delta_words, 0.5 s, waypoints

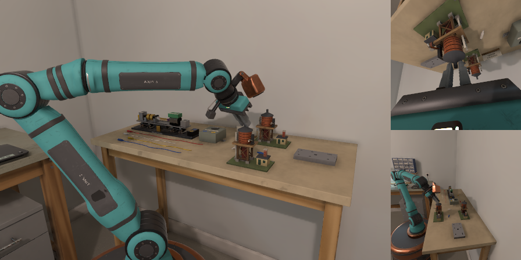R 168 242 895, 49 78 40, -63 0 77, 14. Camera 396, -1 28 96, 100 3 0

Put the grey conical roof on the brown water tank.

R left 16 up 25 near 14 tipaway 0 open 1
